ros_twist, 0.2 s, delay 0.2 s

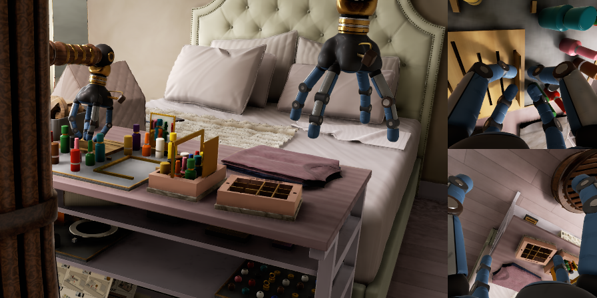R 414 -502 326, 0 0 -100, 0 100 0, 195, tips 0 -110 179, 109 0 179, 0 109 179, -109 0 179. L 553 514 68, -27 -7 -96, -47 -86 20, 32, tips 0 26 179, 26 0 179, 0 -26 180, -26 0 179. Base. Camera -594 -1002 553, 76 60 -26, 63 -77 6

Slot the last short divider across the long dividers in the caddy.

right_twist: {linear: {x: 0.000, y: 0.000, z: 0.000}, angular: {x: 0.00, y: 0.00, z: 0.00}}
right_gripper: {position: 0.195}
right_thumb: {thumb_x: 0.000, thumb_y: 0.000, thumb_z: 0.000}
right_index: {index_x: 0.000, index_y: 0.000, index_z: 0.000}
right_middle: {middle_x: 0.000, middle_y: 0.000, middle_z: 0.000}
right_ring: {ring_x: 0.000, ring_y: 0.000, ring_z: 0.000}
left_twist: {linear: {x: 0.007, y: 0.001, z: -0.027}, angular: {x: 0.00, y: 0.00, z: 0.00}}
left_gripper: {position: 0.015}
left_thumb: {thumb_x: 0.000, thumb_y: -0.016, thumb_z: 0.000}
left_index: {index_x: -0.019, index_y: 0.000, index_z: 0.002}
left_middle: {middle_x: 0.000, middle_y: 0.016, middle_z: 0.002}
left_ring: {ring_x: 0.015, ring_y: 0.000, ring_z: 0.000}
cmd_vel: {linear: {x: 0.000, y: 0.000}, angular: {z: 0.00}}
